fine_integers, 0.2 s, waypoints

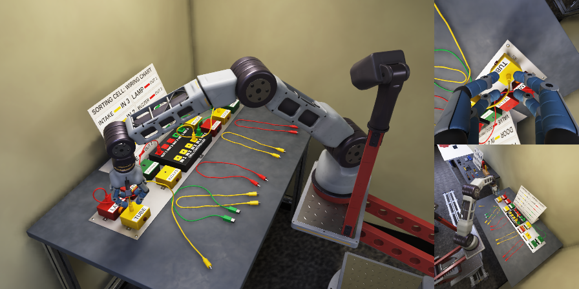R 867 417 130, 13 -11 -99, 74 67 2, 23, tips 18 -20 147, 18 19 147, -18 20 147, -18 -20 147. Base. Camera 270 1028 930, 35 -72 -60, -91 -42 -2
86701,41708,12968,12109,27233,-710,2295,1838,-1963,14665,1842,1932,14689,-1842,1969,14683,-1842,-1956,14682,0,0,0

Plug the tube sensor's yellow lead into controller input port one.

83132,42246,14951,12360,28817,-62,2083,1838,-1763,14665,1842,1732,14689,-1842,1769,14683,-1842,-1756,14682,3,-19,2
